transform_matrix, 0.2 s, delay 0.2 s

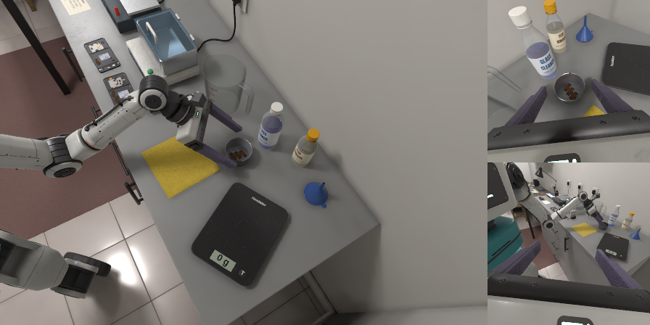R 392 -31 1105, -22 88 -41, 98 20 -10, 128. L 530 544 902, 73 9 -68, 12 -99 0, 104. Camera 600 127 1636, -4 46 -89, 97 25 8
right matrix: 0.004 0.975 -0.221 0.392 0.426 0.198 0.883 -0.031 0.905 -0.098 -0.415 1.105; gripper: 0.128
left matrix: 0.677 0.124 0.725 0.530 0.087 -0.992 0.089 0.544 0.730 0.003 -0.683 0.902; gripper: 0.104

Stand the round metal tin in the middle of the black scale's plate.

right matrix: 0.004 0.975 -0.222 0.392 0.426 0.199 0.883 -0.031 0.905 -0.098 -0.414 1.106
left matrix: 0.677 0.132 0.724 0.546 0.092 -0.991 0.095 0.547 0.730 0.002 -0.684 0.877
